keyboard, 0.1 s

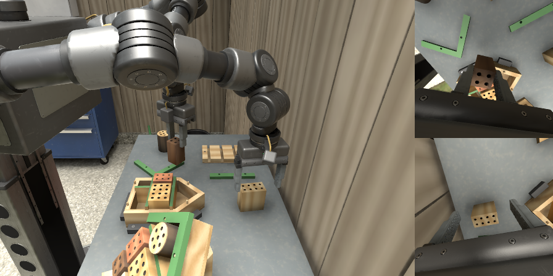R 134 409 507, 0 100 0, -99 0 -16, 95. L -86 379 673, 0 100 0, 78 0 -62, 38. Base. Camera 1392, 1 48 88, 100 -1 0

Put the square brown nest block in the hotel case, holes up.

L> a18 r2 s16 e10 x10
